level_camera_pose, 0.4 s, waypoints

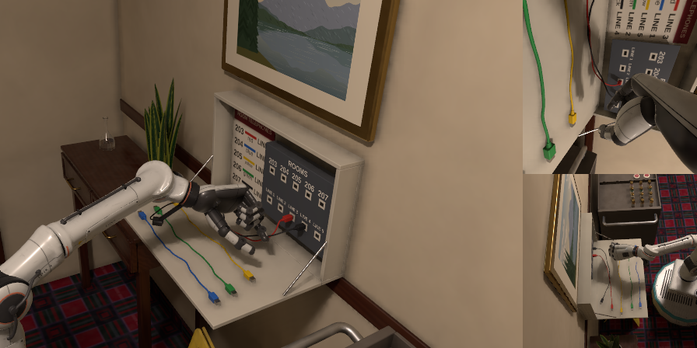R 39 727 1088, 72 54 -44, 53 -1 85, 25, tips 21 34 176, 22 99 178, 9 62 105, -14 57 94, -31 56 84. Base. Camera 821, 3 44 90, 100 -7 0
R510682522572554456553499585025t500500500i500500500m500500500r500500500l500500500 B500500500

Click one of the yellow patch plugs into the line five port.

R506686519552553433579500561025t500499500
